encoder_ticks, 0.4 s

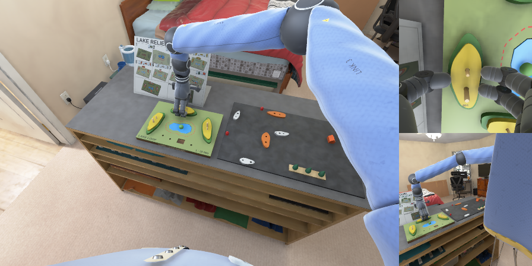R joints 94 -6 -113 69 -69 13 -11, 799 228 39, -3 1 -100, -100 5 3, 42, tips 0 -33 159, 15 32 160, -15 31 160. Torso joints 770. Base. Camera 133 14 719, 61 12 -78, 20 -98 0
3116,1979,765,2835,1258,2195,1928,42,0,-33,159,15,32,160,-15,31,160,770,0,0,2048

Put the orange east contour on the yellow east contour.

3124,1987,771,2852,1256,2192,1929,45,0,-35,159,15,33,160,-15,33,160,770,0,0,2048
